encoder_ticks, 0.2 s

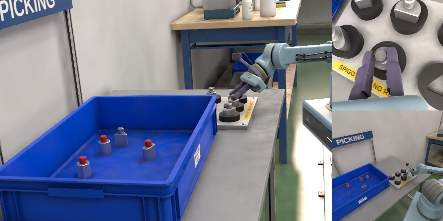R joints 123 102 83 138 84 -43 15, 358 -269 69, 82 18 -54, 23 -97 1, 18. Torso joints 518. Base. Camera 652 1331 542, -4 -95 -30, -99 7 -8
3444,3213,2989,3615,3003,1554,2215,18,518,0,0,2048

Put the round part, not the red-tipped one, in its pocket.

3444,3213,2989,3615,3003,1554,2215,35,518,0,0,2048
